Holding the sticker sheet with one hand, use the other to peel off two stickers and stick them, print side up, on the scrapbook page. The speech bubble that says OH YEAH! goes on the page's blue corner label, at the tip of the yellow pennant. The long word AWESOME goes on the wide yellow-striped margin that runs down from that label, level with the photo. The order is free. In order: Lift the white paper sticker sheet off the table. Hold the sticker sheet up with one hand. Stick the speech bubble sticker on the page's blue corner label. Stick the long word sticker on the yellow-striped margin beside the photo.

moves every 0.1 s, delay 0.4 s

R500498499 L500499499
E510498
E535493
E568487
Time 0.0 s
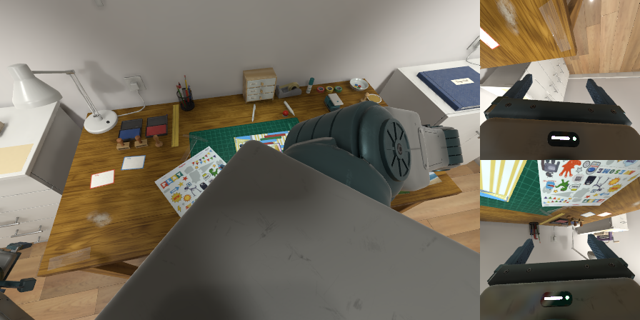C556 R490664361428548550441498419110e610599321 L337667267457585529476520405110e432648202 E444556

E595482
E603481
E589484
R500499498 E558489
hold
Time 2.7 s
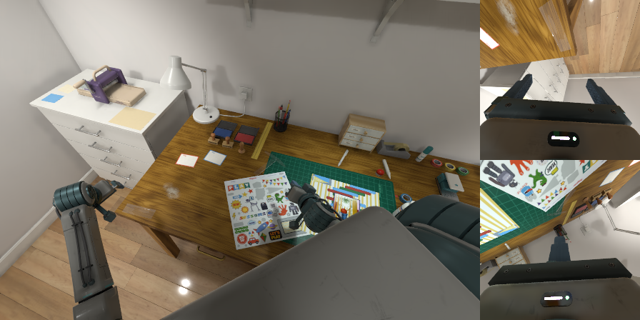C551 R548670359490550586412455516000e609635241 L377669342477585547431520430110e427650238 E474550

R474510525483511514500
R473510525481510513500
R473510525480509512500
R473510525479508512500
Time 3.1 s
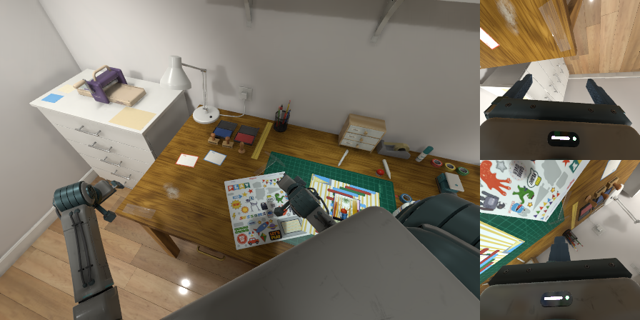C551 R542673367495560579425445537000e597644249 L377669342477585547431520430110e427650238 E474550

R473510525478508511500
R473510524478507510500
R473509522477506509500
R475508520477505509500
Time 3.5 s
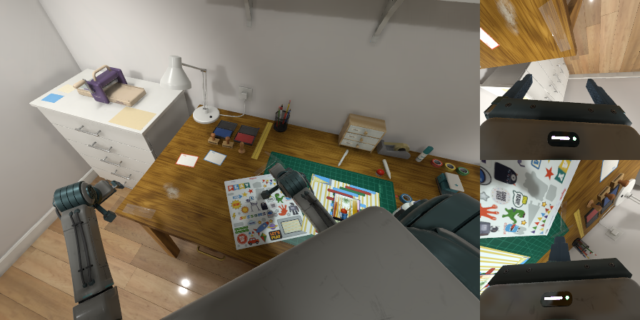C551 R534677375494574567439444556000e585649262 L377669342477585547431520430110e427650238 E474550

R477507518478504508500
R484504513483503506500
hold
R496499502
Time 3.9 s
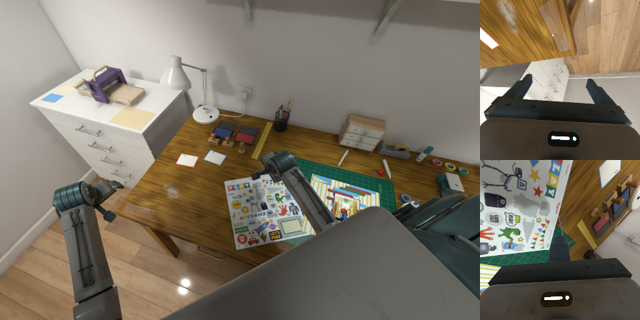C551 R526680382489587549450453573000e575651278 L377669341477585547431520430110e427650238 E474550

hold
hold
hold
hold
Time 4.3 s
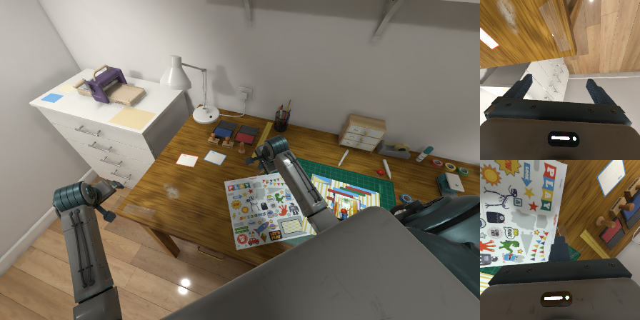C551 R520683387484594531456465583000e568649290 L378669341477585547431520430110e428650238 E474550

hold
R500498499
hold
hold
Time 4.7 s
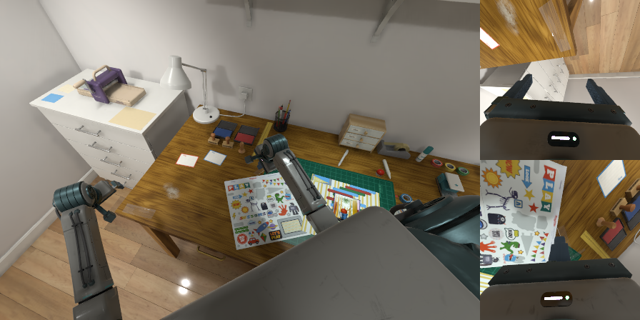C551 R520683388484594530456466583000e568649291 L377669341477585547431520430110e427650238 E474550

hold
R501509499
R501521499
R502536499
R502546499
R502550498
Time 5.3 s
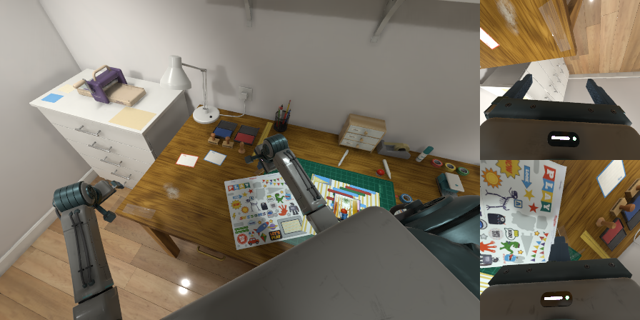C551 R520682387484594530456466583000e568649291 L377669341477585547431520430110e427650238 E474550

R502549498
R501539499
R501528499
R500518499
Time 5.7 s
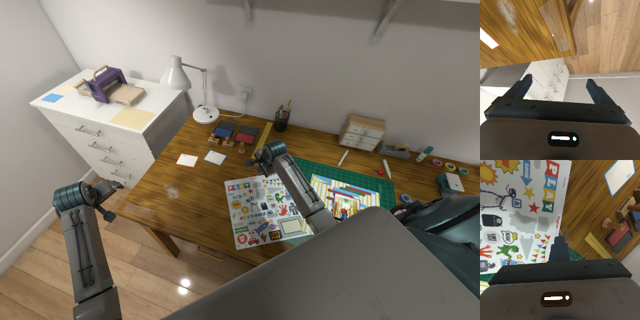C551 R520691388484594530456466583000e567649289 L377669341477585547431520430110e427650238 E474550

R500513499
R500511499
R500509499
R500506499
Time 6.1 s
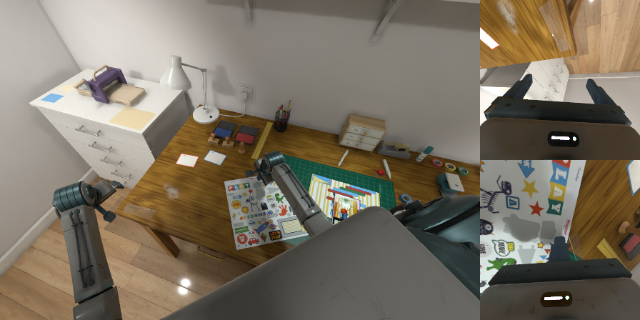C551 R521705388484594530456466583000e565650288 L378669341477585547431520430110e427650238 E474550

hold
hold
hold
R500502499
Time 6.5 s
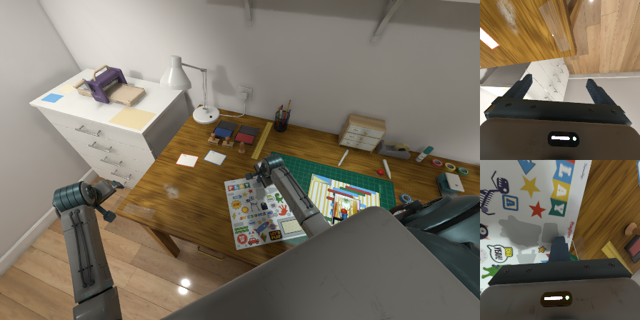C551 R521709388484594530456466583000e564651288 L377669341477585547431520430110e427650238 E474550

R500500496
R497499479
R494500460
R492500442
R492500433
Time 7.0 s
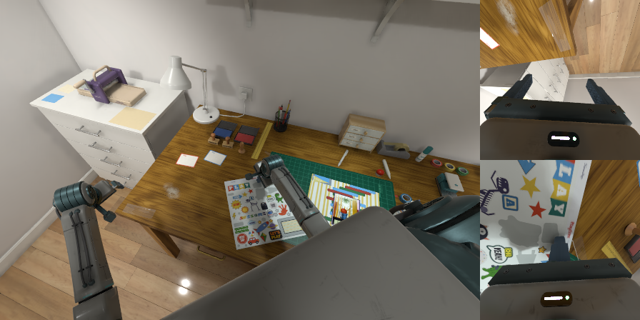C551 R521709388484594531456466583000e564651288 L377669342477585547431520430110e427650239 E474550

R491500431
R491500435
R493500452
hold
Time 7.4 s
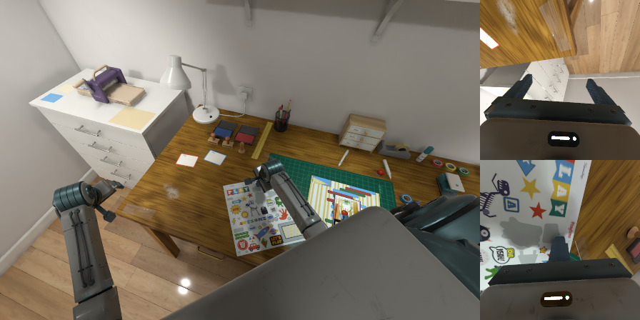C551 R519709379484594531456465583000e565652279 L377669341477585547431520430110e427650237 E474550

hold
hold
hold
hold
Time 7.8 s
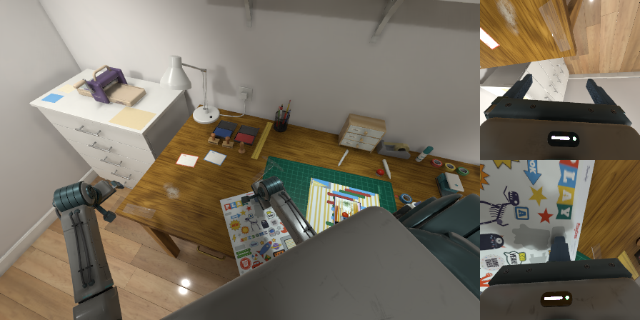C551 R517709360484594531456465583000e565654262 L377669342477585547431520430110e427650238 E474550

R500489497
R500480494499500501500
R497476484497504505500
R493479472494508509500
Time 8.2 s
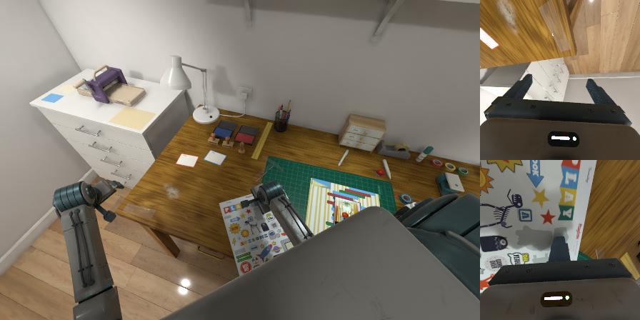C551 R516709358484594530456466583000e565655260 L377669342477585547431520430110e427650238 E474550

R490487459490511514500
R488492451488513516500
R488494447487514517500
R488493446487515517500
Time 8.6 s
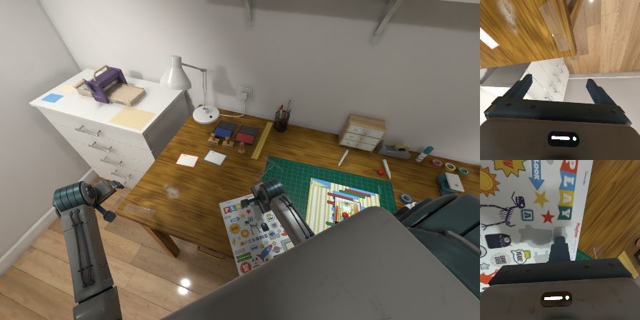C551 R516705356483594530457466584000e566654259 L378669342477585547431520430110e427650238 E474550

R489492444486515517500
R489490443486514517500
R490488442485514517500
R491486441485514517500
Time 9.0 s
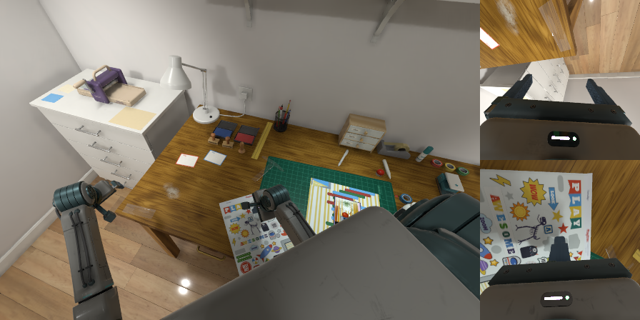C551 R513702343472594522474471592000e570653250 L377669342477585547431520430110e427650238 E474550

R493485440485514517500
R494483438485514517536
R495482437485514517500
R497480437485514517500
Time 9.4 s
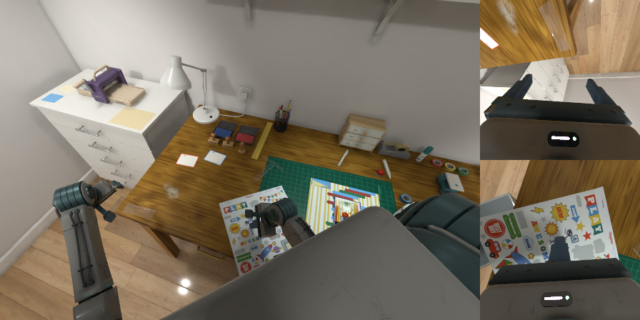C551 R509699326459590514493482598000e575650238 L377669342477585547431520430110e427650238 E474550

R499480436485514517500
R501481436485513517500
R503487437486514517500
R504492440487514518500
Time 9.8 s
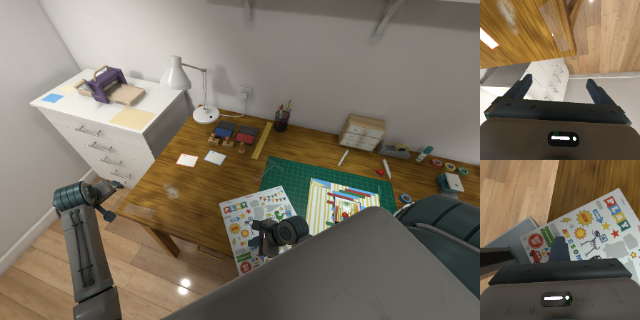C551 R507695307445583507510498599001e581644224 L377669342477585547431520430110e427650238 E474550

R504501446487514517500
R504507453487514517500
R502512462486514516500
R501515470486514516500
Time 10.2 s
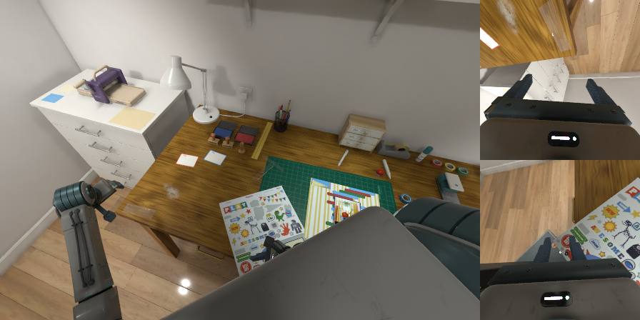C551 R507689287431573504524517596036e588633207 L377669342477585547431520430110e427650239 E474550

R500515478485514516500
R499514484485514515500
R498513488484514515500
R498511492484515515500
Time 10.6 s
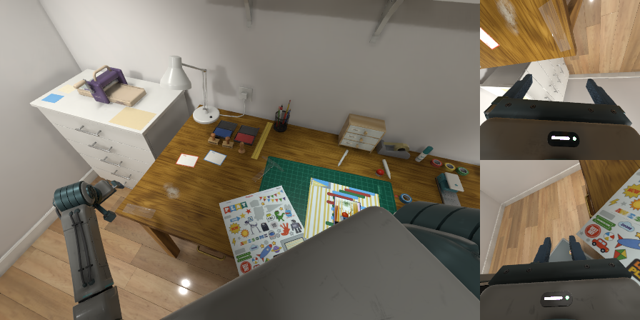C551 R508690272420560506533535588036e591622196 L377669342477585547431520430110e427650239 E474550

R498510495485515515500
R498508498485515515500
R498507501485515515500
R499506503485515515500
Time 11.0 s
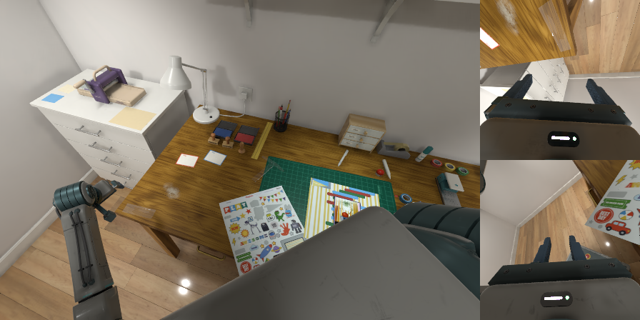C551 R507695266412547510538554575036e590620193 L377669342477585547431520430110e427650239 E474550

R500505506485515515500
R502504508486515516500
R503504510486515516500
R504504511486516516500
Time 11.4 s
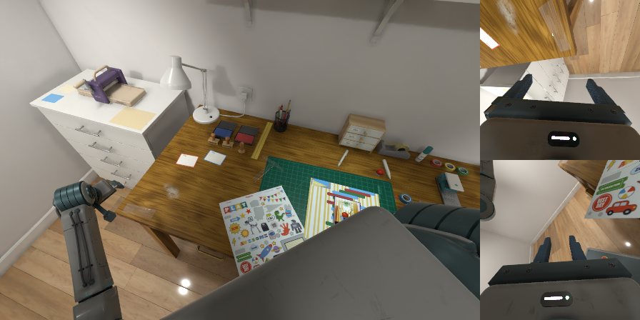C551 R507698265408535518538572558036e588621193 L377669342477585547431520430110e427650239 E474550

R505504513487516516500
R506504514487516516500
R508504515488516516500
R510504517488516516500
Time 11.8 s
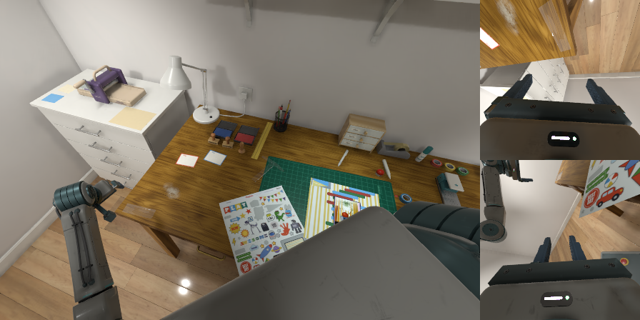C551 R507700268407523528533586539036e586624194 L377669342477585547431520430110e427650239 E474550

R511504517488517516500
R512504517488517516500
R512506516489516515500
R510509514491514514500
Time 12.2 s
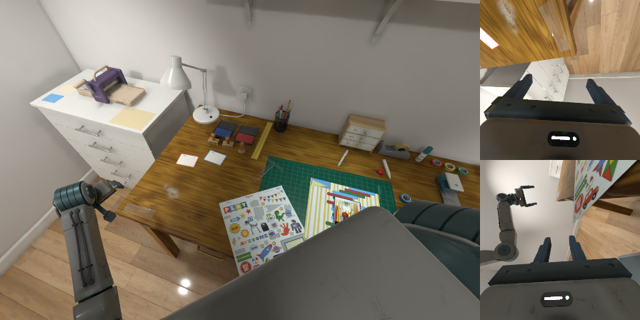C551 R508701272410512542523595522036e583626196 L377669342477585547431520430110e427650239 E474550

R507516510494510509500
R504521506
R502518503
hold
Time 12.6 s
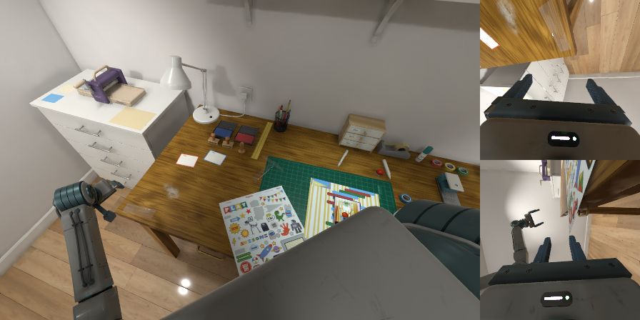C551 R512703277417503556508599506036e581629197 L377669342477585547431520430110e427650239 E474550

hold
R501501499
hold
hold
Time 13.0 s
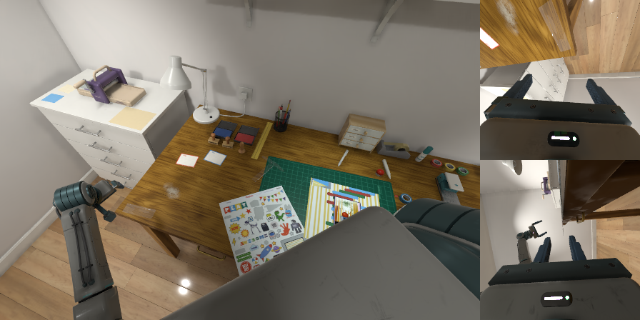C551 R514708280422500563500600501036e578633201 L377669342477585547431520430110e427650239 E474550

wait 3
R501500499
hold
hold
R500499499
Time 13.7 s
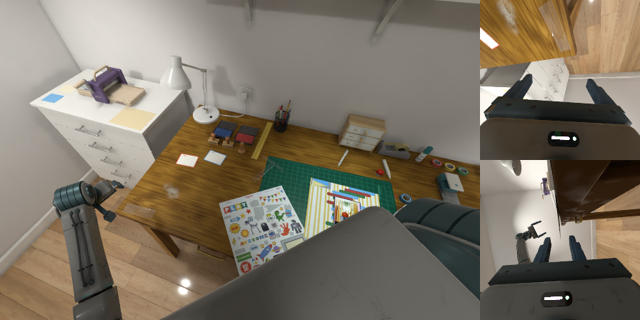C551 R514710280422500563501600500036e578634202 L377669342477585547431520430110e427650239 E474550

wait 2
R493499504
R486499510
R479499517
R476499519
R477499519
R480499516
R486499511
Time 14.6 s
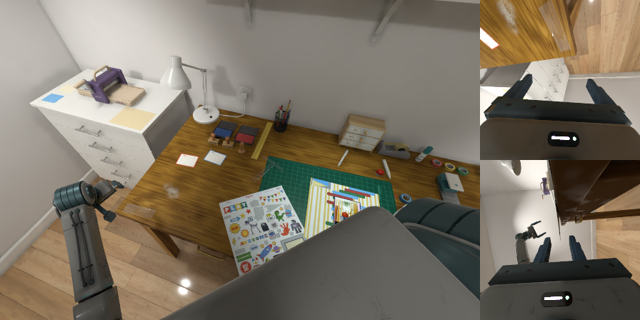C551 R512710281422500563501600500036e576634202 L377669342477585547431520430110e427650239 E474550

hold
hold
hold
R500499500500500501464
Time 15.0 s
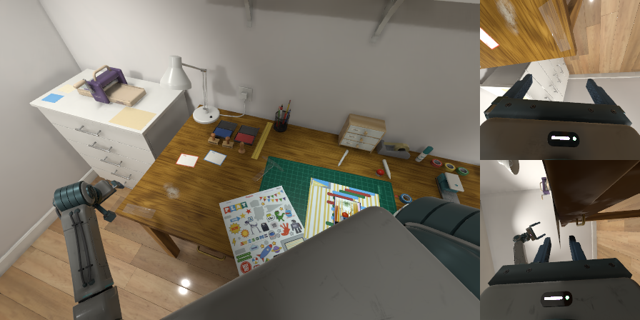C551 R505710287422500563500600500036e572637205 L377669342477585547431520430110e427649239 E474550

hold
hold
hold
hold
hold
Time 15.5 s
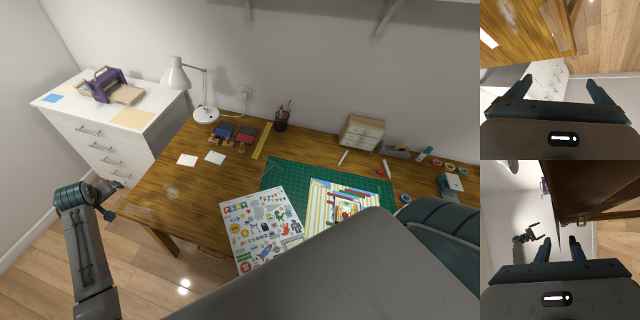C551 R503710289422500563500600500036e571638205 L377669342477585547431520430110e427650239 E474550

hold
hold
hold
hold
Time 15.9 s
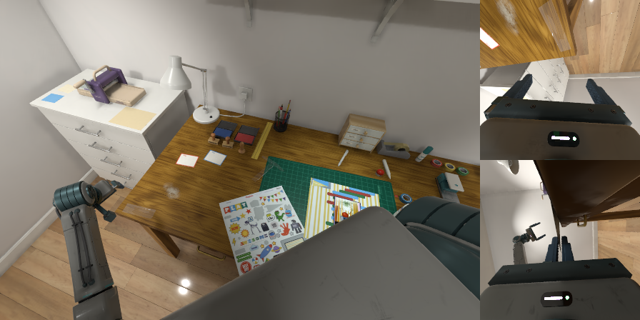C551 R503710289422500563500600500000e570638206 L377669342477585547431520430110e427650239 E474550

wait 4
R492499497
R484498494499500499500
R479492492497500499500
R480485492494500498500
R487476495491500497500
R494471497489500496500
